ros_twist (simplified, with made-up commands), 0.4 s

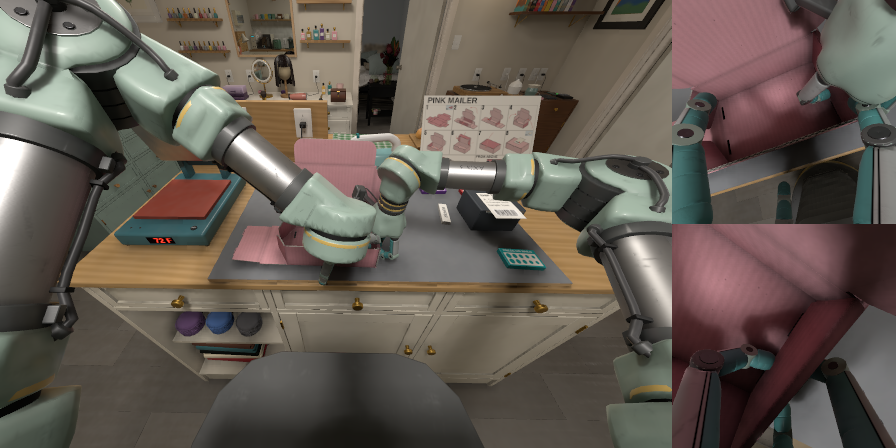R 510 -95 875, 9 10 -99, 4 -99 -9, 8, tips 0 -19 132, -2 2 132, -13 5 131. L 457 0 946, 62 -1 -78, 9 -99 8, 142, tips 0 84 145, 75 -44 144, -75 -43 144. Base. Head 1 41. Camera 110 1 1309, 75 1 -66, 2 -100 0

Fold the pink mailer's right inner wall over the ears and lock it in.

right_twist: {linear: {x: 0.000, y: 0.000, z: 0.000}, angular: {x: 0.00, y: 0.00, z: 0.00}}
right_gripper: {position: 0.000}
right_thumb: {thumb_x: 0.000, thumb_y: 0.000, thumb_z: 0.000}
right_index: {index_x: 0.000, index_y: 0.000, index_z: 0.000}
right_middle: {middle_x: 0.000, middle_y: 0.000, middle_z: 0.000}
left_twist: {linear: {x: 0.000, y: 0.007, z: -0.030}, angular: {x: 0.00, y: 0.00, z: 0.00}}
left_gripper: {position: 0.142}
left_thumb: {thumb_x: 0.000, thumb_y: 0.007, thumb_z: -0.004}
left_index: {index_x: 0.000, index_y: 0.000, index_z: 0.000}
left_middle: {middle_x: 0.000, middle_y: 0.000, middle_z: 0.000}
cmd_vel: {linear: {x: 0.000, y: 0.000}, angular: {z: 0.000}}
head: {pan: 0.00, tilt: 0.00}
